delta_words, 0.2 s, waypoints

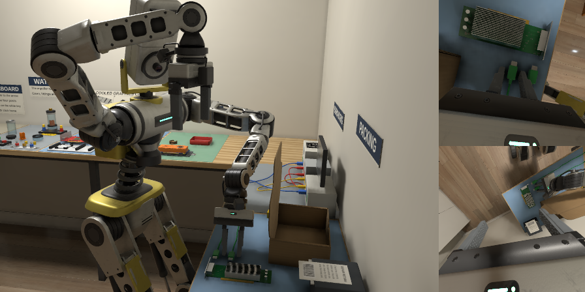R -58 168 819, 0 100 0, 44 0 90, 110. L 41 581 967, -7 90 -43, -99 0 16, 31. Base. Camera 596, 0 27 96, 100 -1 0

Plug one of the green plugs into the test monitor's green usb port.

R right 0 L down 1 tipaway 0 close 31 B500500500
